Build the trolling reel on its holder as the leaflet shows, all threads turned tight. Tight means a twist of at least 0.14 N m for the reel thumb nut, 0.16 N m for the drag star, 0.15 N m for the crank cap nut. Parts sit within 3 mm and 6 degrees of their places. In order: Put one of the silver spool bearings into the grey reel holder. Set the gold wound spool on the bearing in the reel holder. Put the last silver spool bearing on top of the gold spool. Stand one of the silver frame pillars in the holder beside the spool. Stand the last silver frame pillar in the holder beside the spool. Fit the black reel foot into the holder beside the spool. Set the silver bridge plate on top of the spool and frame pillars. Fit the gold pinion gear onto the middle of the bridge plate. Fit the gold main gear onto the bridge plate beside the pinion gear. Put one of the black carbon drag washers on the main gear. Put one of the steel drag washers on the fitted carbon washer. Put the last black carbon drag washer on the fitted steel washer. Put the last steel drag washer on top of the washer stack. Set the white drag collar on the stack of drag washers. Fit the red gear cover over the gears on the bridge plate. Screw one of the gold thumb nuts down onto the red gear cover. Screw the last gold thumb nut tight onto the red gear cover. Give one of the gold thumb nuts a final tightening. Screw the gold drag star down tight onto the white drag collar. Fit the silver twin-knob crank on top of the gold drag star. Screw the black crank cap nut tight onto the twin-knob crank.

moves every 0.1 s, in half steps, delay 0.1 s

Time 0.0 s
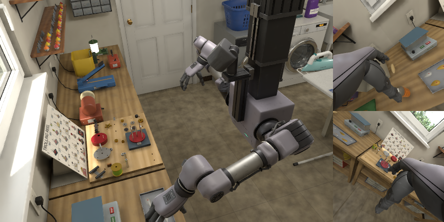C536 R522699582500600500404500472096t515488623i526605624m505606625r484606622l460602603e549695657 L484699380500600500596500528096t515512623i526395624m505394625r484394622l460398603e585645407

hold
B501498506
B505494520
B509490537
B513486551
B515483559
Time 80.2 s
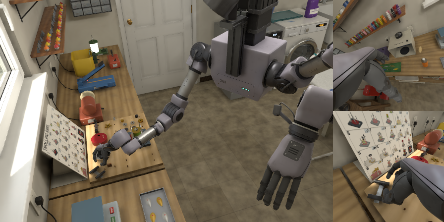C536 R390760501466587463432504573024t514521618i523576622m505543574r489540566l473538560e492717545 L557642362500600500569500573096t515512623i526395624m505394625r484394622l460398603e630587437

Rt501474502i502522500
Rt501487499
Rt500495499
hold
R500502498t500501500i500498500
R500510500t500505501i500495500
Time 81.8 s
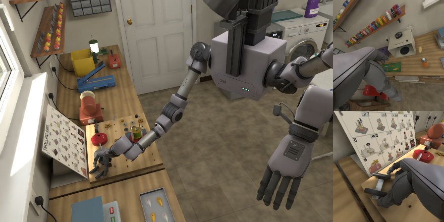C536 R389772501466587463432504573053t515500624i525593625m505543574r489540566l473538560e491715543 L557642362500600500569500573096t515512623i526395624m505394625r484394622l460398603e630587437

hold
Rt500502500i500497500
Rt500505500i500494500
Rt500505500i500494500
Rt500505500i500494500
Rt500505500i500494500
Rt500501500i500498500
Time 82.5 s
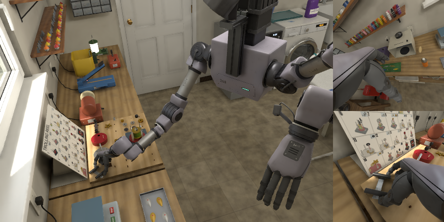C536 R389772501466587463432504573045t515505624i524587625m505543574r489540566l473538560e491715543 L557642362500600500569500573096t515512623i526395624m505394625r484394622l460398603e630587437

Rt500506500i500494500m500500499r500500499l500500499
Rt500512500i499488500m500500497r500500497l500500497
Rt501516500i499485499
R500494500m500500497r500500497l500500498
R500486500i499485499m500500497r500500497l500500498
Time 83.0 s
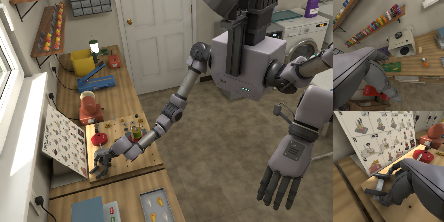C536 R389772501466587463432504573042t514507624i524584626m505544571r489540564l473538557e491715543 L557642362500600500569500573096t515512623i526395624m505394625r484394622l460398603e630587437

R500482500t502515499m500500497r500500497l500500498
R500480500m500500497r500500497l500500498
R500488500
Rm500500497r500501497l500501498
hold
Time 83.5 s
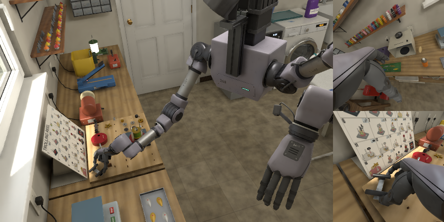C536 R389768501466587463432504573042t514507624i524584626m505544567r489540559l473538554e491716544 L557642362500600500569500573096t515512623i526395624m505394625r484394622l460398603e630587437

Rm500500497r500501498l500501498
hold
R500490500t503515500m500501498r500501499l500501498e500490500 L500490500e500490500
R500474500e500476500 L500474500e500474500
R500460500e500464500 L500460500e500462500
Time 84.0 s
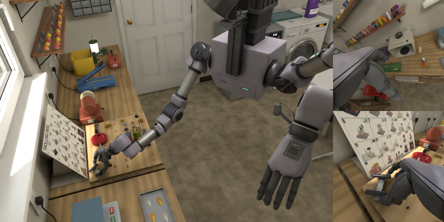C536 R389767501466587463432504573042t514507624i524584626m505544563r488542557l472539552e491715544 L557641362500600500569500573096t515512623i526395624m505394625r484394622l460398603e630586437

R500450500e500458502 L500450500e498456502
R500450500e500458500 L500450500e498456502
R500456500e500460500 L500458500e498458500
R500460500e500460500 L500462500e500460500
R500462500e500460500 L500460500e500460500
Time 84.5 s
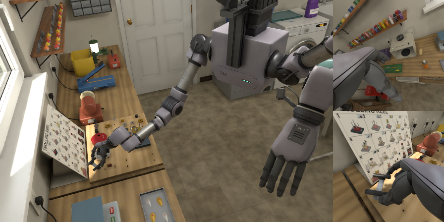C536 R389754501466587463432504573042t515507625i524584626m505545563r488542556l472540551e491704544 L557629362500600500569500573096t515512623i526395624m505394625r484394622l460398603e630575437

R500468500e500458498 L500466500e502462498
R500482500e500468498 L500482500e502472498
hold
hold
hold
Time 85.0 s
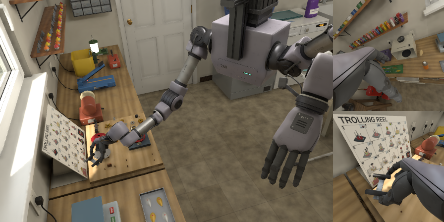C536 R389748501466587463432504573042t515507625i524584626m505545563r488542556l472540551e491696544 L557622362500600500569500573096t515512623i526395624m505394625r484394622l460398603e630567437

hold
hold
B497496503
B491488509
B484478516
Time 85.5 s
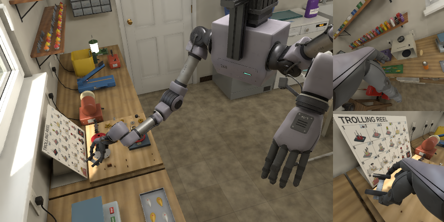C536 R389748501466587463431505573042t515507625i524584626m505545563r488542556l472540551e491696544 L557622363500600500568500573096t515512623i526395624m505394625r484394622l460398603e630567438

B477467523
B472459529
B468453534
B465450536
B464449537
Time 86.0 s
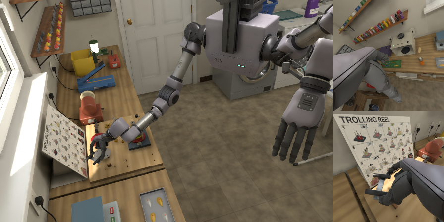C536 R389748505470587460425504566042t515507625i524584626m505545563r488542556l472540551e486696558 L569622383500600500561500579096t515512623i526395624m505394625r484394622l460398603e635567464

B465450537
B469454534
B473461528
B479469522
B485479516
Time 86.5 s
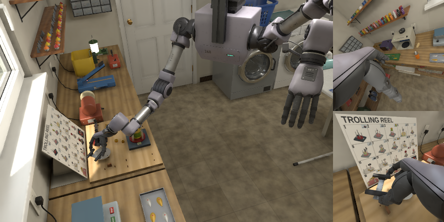C536 R388748511475587457417504556042t515507625i524584626m505545563r488542556l472540551e478696576 L582622414500600500550500586096t515512623i526395624m505394625r484394622l460398603e637567503

B492489508
hold
hold
hold
hold
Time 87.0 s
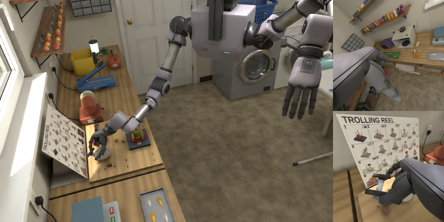C536 R387748513477587456415504553042t515507625i524584626m505545563r488542556l472540551e475696580 L585622421500600500548500588096t515512623i526395624m505394625r484394622l460398603e636567512

hold
hold
R502496504504498498500
R507492509508496497500
R512488515511494495500
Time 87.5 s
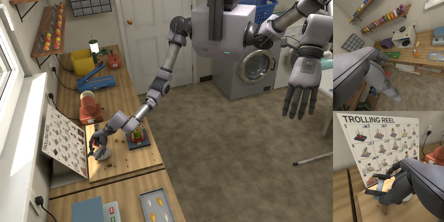C536 R388747513478588457415504552042t515507625i524584626m505545563r488542556l472540551e475696580 L585622421500600500548500588096t515512623i526395624m505394625r484394622l460398603e637567511

R517486520515492492500
R519478524521488489500
R526476529527486489500
R530474533531484488500
R532474534531484488500
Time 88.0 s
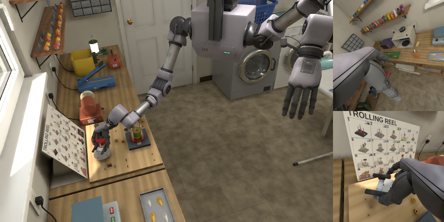C536 R394743520489596473410502544042t515507625i524584626m505545563r488542556l472540551e476698583 L585622421500600500548500588096t515512623i526395624m505394625r484394622l460398603e636567511

R530474535531484488500
R530476535533484490500
R532476534533484492500
R532478532533484492500
R532480534534484494500
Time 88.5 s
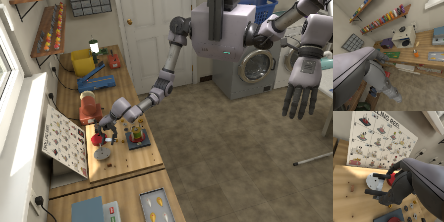C536 R403736531500600502405499530042t515507625i524584626m505545563r488542556l472540551e479700585 L585622421500600500548500588096t515512623i526395624m505394625r484394622l460398603e637567511

R530480533534484494500
R532482534536484496500
R532482534534486498500
R535484536534486498500
R534484534534484498500
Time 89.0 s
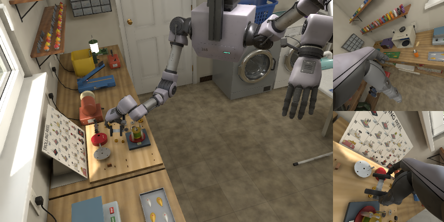C536 R412731542501594533401496515042t515507625i524584626m505545563r488542556l472540551e484702585 L585622421500600500548500588096t515512623i526395624m505394625r484394622l460398603e636567511

R534486534534484500500
R534490534534484500500
R534492534534484502500
R534494534533484504500
R537498536533484504500
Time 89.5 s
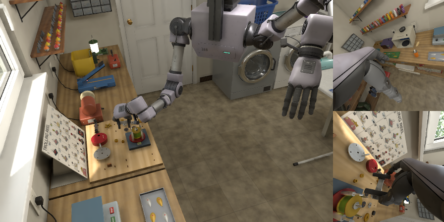C536 R421727552493579561400493498042t515507625i524584626m505545563r488542556l472540551e493706588 L585622421500600500548500588096t515512623i526395624m505394625r484394622l460398603e636567511

R537502536533486504500
R535508536533486506500
R532516534531486506500
R528526529525488507500
R521532522519490506500
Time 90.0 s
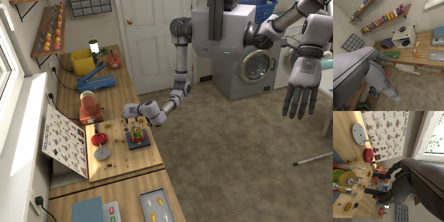C536 R430728563480557580402491482042t515507625i524584626m505545563r488542556l472540551e505710595 L585622421500600500548500588096t515512623i526395624m505394625r484394622l460398603e636567511

R514534514513494505500
R507532507506498501500
R500518502
hold
R500500500
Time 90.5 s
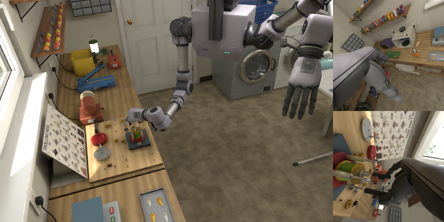C536 R433735566475550583403491477042t515507625i524584626m505545563r488542556l472540551e509711600 L585622421500600500548500588096t515512623i526395624m505394625r484394622l460398603e636567511

hold
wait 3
R498500500502498502500
R496502500
R496506500
R498508500
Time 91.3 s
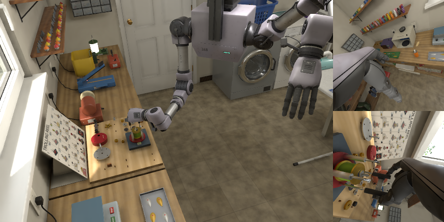C536 R432735566474549583403490476042t515507625i524584626m505545563r488542556l472540551e509711600 L585622421500600500548500588096t515512623i526395624m505394625r484394622l460398603e637567511

R500508500
R500508500
R500508500
R500512500
R500520500
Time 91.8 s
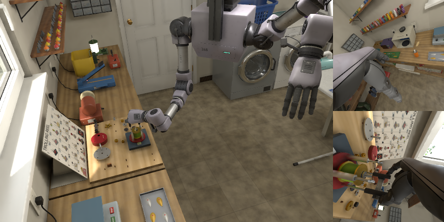C536 R432738566474549583403490476042t515507625i524584626m505545563r488542556l472540551e509711600 L585622421500600500548500588096t515512623i526395624m505394625r484394622l460398603e637567511

R500524500
R500522500
R500516500
R500514500
R500512500
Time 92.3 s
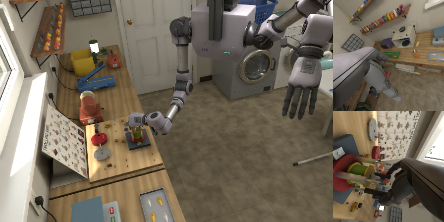C536 R432743566474549583403490476042t515507625i524584626m505545563r488542556l472540551e509711600 L585622421500600500548500588096t515512623i526395624m505394625r484394622l460398603e636567511

hold
hold
hold
R500504502488500497500t502511499i499489499r500501499l500501500
R498510504475500493500t501509500i499491500
R498512504469500492500t501507500i499493500
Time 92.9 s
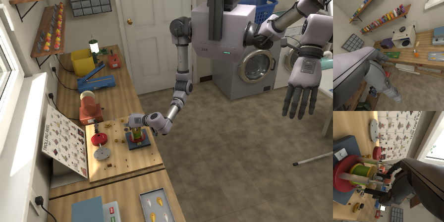C536 R432745566475552581403490477042t516507625i524584626m505545563r488543556l472540551e509711601 L585622421500600500548500588096t515512623i526395624m505394625r484394622l460398603e636567511

R498512504469500492500t501506500i499494500m500500501r500499501l500499501
R498512504469500492500t501505500i499495500m500500502r500499502l500499502
R499514506471500491500m500500503r500499503l500499502
R499518506469500492500t501504500i500496500m500499503r500499503l500499502
R499520506469500492500m500499503r500499503l500499502
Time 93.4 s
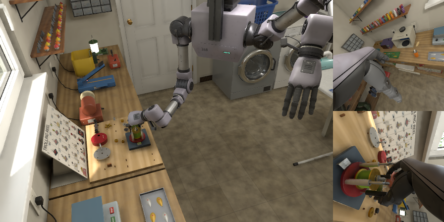C536 R432749566480575563403491479044t516506624i524585626m505545565r488542557l472540552e510712608 L585622421500600500548500588096t515512623i526395624m505394625r484394622l460398603e637567511

R499518506471500489500i499497500m500500503
R498514504473500491500t500504500m500500502l500500502
R498508502483500496500r500500501
R500504500494500499500m500500501
Rr500500501
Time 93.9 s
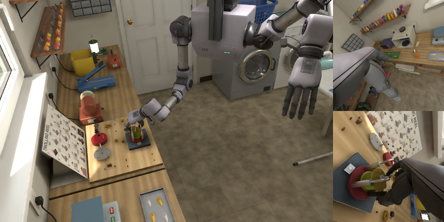C536 R432754567486589542402494481043t516506624i524585626m505544568r488541560l473539555e510713617 L585622421500600500548500588096t515512623i526395624m505394625r484394622l460398603e637567511

R500500500
Rt501503500i500498500
Rt500501500i500499500
Rt500499500i500501500
hold
Rt500499500i500501500
Rt500499500i500501500
Rt500497500i500503500
Rt500497500i500503500
Ri500503500m500500502r500499502l500499502
Ri500502500m500500504r500499503l500499503
R500498500i500502500r500499503
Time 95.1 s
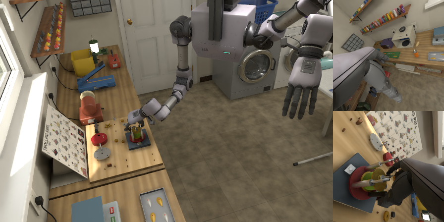C536 R432754567486590542402494481050t515502624i524590626m505544570r489541562l473538556e510713617 L585622421500600500548500588096t515512623i526395624m505394625r484394622l460398603e636567511

R500484500m500500503r500500502l500500502
R498466500r500500502
R491450493498498498500
R480442484494496497500
R454452467487490495500
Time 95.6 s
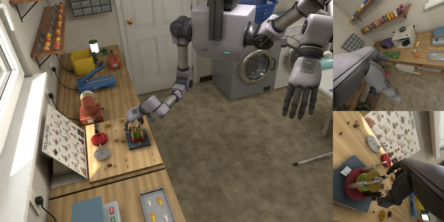C536 R431748566486590541402494480051t515501624i525591626m505544574r489540566l473538559e509713617 L585622421500600500548500588096t515512623i526395624m505394625r484394622l460398603e636567511

R431474450483484494500
R420492441481482492500
R420504439479482490500
R418514441478482489500
R421518443478482489500
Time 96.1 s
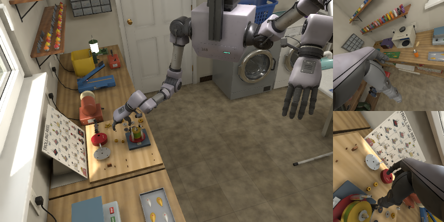C536 R414742552488596525405497468051t515501624i525591626m505544574r489540566l473538559e490711612 L585622421500600500548500588096t515512623i526395624m505394625r484394622l460398603e637567511

R420524441478482489500
R422528441480482488500
R429532448483484490500
R438532455483486492500
R456532467487490494500
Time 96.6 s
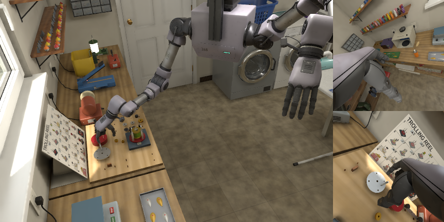C536 R393749536497600507412500453051t515501624i525591626m505544574r489540566l473538559e472703604 L585622421500600500548500588096t515512623i526395624m505394625r484394622l460398603e637567511

R471528479492494497500
R489520489496496498500
R498508498
hold
hold
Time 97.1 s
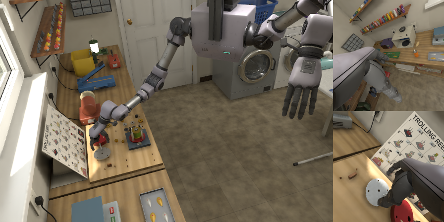C536 R386754531500600500414500448051t515501624i525591626m505544574r489540566l473538559e466699599 L585622421500600500548500588096t515512623i526395624m505394625r484394622l460398603e636567511

hold
Rt500498500i500502500m500500504r500500501
Rt500494500i501507500m500504522r500499513l501498506
Rt500490500i501511499m500526543r500508537l500500527
Rt500489499i501511498m500552543r497545552l496525546
Rm500554525r495561538l489556538
Rm500532506l488557515
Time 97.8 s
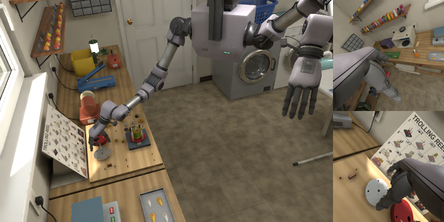C536 R386754531500600500414500448080t515491624i526603625m505570619r489552608l473540591e466699599 L585622421500600500548500588096t515512623i526395624m505394625r484394622l460398603e636567511

Ri500501500m500515500r498526500
Rr499511499l497513495
Rm500504500l498507496
hold
R500506500
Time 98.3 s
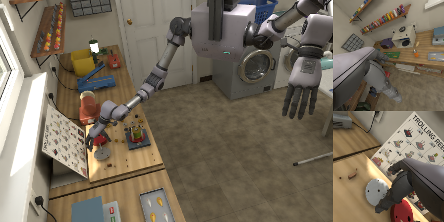C536 R386754531500600500414500448096t515488623i526606624m505606626r484606622l461598605e466699599 L585622421500600500548500588096t515512623i526395624m505394625r484394622l460398603e636567511

R500520500
R500534498
R500546498
R500554498
R500556500
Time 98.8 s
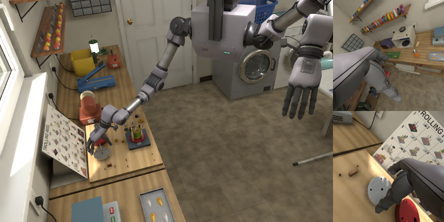C536 R386763531500600500414500448096t515488623i526606624m505606626r484606622l461599605e467699596 L585622421500600500548500588096t515512623i526395624m505394625r484394622l460398603e637567511

R500546500
R500534500
R500522500
R500510500
hold
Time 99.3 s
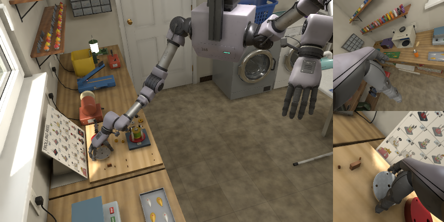C536 R386772531500600500414500448096t515488623i526606624m505606626r484606622l461599605e466696591 L585622421500600500548500588096t515512623i526395624m505394625r484394622l460398603e636567511

hold
Rt500505501i500499500l500498501
Rt500508501i500496501m500496499r500496500l501495502
Rt500508501i499494501m500495500l501495502
Rt500501501i499493501m500495500r500496500l501495502
Rt500504501i500498501m500499501r500495500l499504499
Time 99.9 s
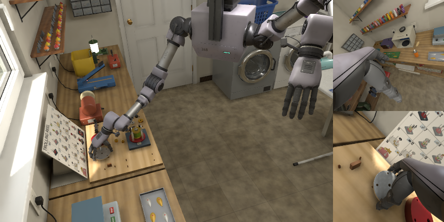C536 R386773531500600500414500448094t515494624i526602625m505604625r484602622l463591608e466696591 L585622421500600500548500588096t515512623i526395624m505394625r484394622l460398603e636567511

Rt500513502i500497501m500498500r500495500
Rt501522502i500494501m500497500
Rt501522502i499491502m500495501
Rt500519501i499490502m500493501r500497501
Rr500496501
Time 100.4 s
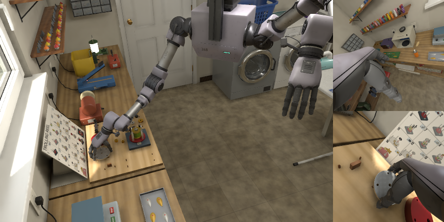C536 R386773531500600500414500448091t515497625i526602625m505604625r485599622l462595607e466696591 L585622421500600500548500588096t515512623i526395624m505394625r484394622l460398603e637567511

Rt500517501
hold
hold
R500492500
R500480500
R502462502
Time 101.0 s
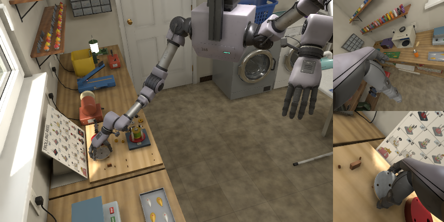C536 R386772531500600500414500448091t515496624i525601625m505604625r485599622l462595607e466697591 L585622421500600500548500588096t515512623i526395624m505394625r484394622l460398603e636567511

R506444503
R519430510
R535420520
R552422532
R565426538
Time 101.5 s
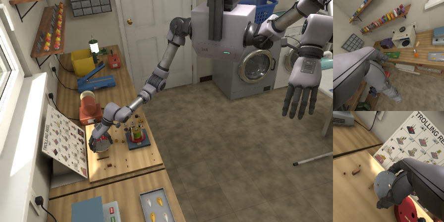C536 R390756533500600500414500448091t515496624i525601625m505604625r485599622l462595607e469702603 L585622421500600500548500588096t515512623i526395624m505394625r484394622l460398603e636567511

R576434543
R580442547
R582454548
R587460550t502518502r500497500
R589472550
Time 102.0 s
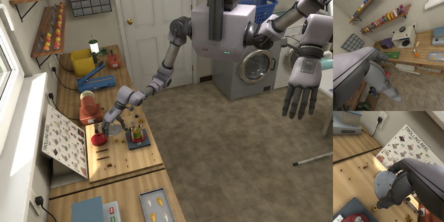C536 R411739545499600500414499448091t515496624i525601625m505604625r485599622l462595607e479708623 L585622421500600500548500588096t515512623i526395624m505394625r484394622l460398603e637567511

R586482548
R578498545
R563512537
R539522523
R522526511
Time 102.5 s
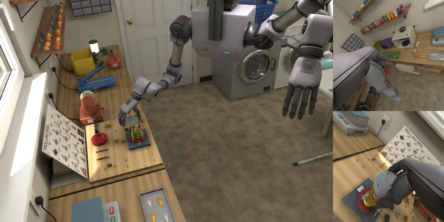C536 R432736557500600500414499448091t516496625i525601625m505603625r485598622l462595607e495711636 L585622421500600500548500588096t515512623i526395624m505394625r484394622l460398603e637567511

R509520505t500518501i500491502r500496501
hold
R498502500
hold
Rt499518502i500491502r500497500
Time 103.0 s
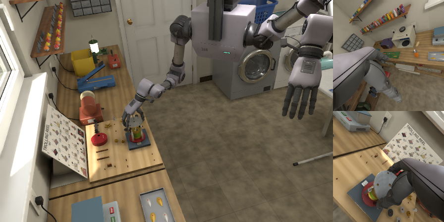C536 R435740559500600500414500448091t516496624i525601625m505603625r485598622l462595607e499711638 L585622421500600500548500588096t515512623i526395624m505394625r484394622l460398603e636567511

R500498498
hold
hold
hold
R504502498502500502500
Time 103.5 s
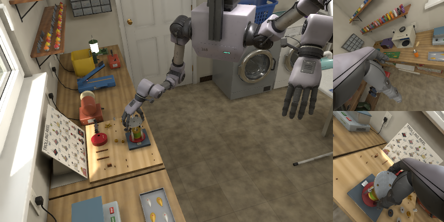C536 R435740558500600500414500448091t514496624i525601625m505603625r485599622l462595607e499711638 L585622421500600500548500588096t515512623i526395624m505394625r484394622l460398603e636567511

R505504495
R505508495
R500508500t502518502i500491502r500496501
R500508502
R500508500
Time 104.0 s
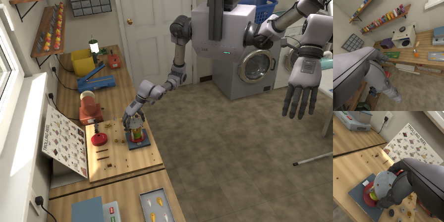C536 R436742558499600501414500448091t515496625i525601625m505603625r485599622l462595607e502711636 L585622421500600500548500588096t515512623i526395624m505394625r484394622l460398603e636567511

R500510500
R500510500
R500518500
R500526500
R500532500
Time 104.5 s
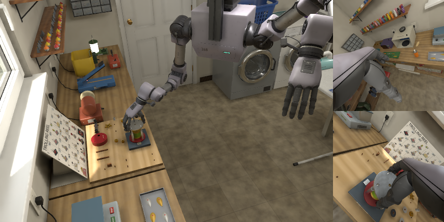C536 R436746558499600501414500448091t516496625i525601626m505603626r485598622l462595607e502711636 L585622421500600500548500588096t515512623i526395624m505394625r484394622l460398603e636567511

R500530500
R500522500
R500514500
R500506500
hold
